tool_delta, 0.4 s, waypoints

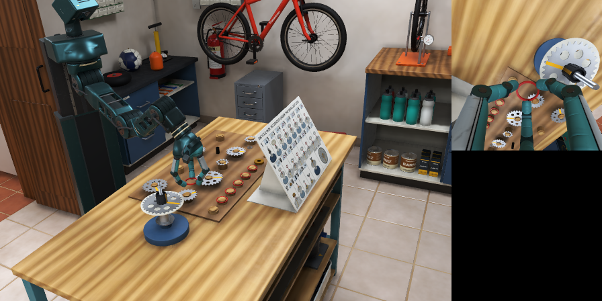R -153 669 1152, 1 100 0, -89 1 46, 37, tips 0 -25 152, 24 14 152, -23 13 152. Base. Camera 849, -3 45 89, 100 7 0

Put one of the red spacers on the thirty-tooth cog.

R563566459499500514486t500503499i495498499m505498499 B500500500
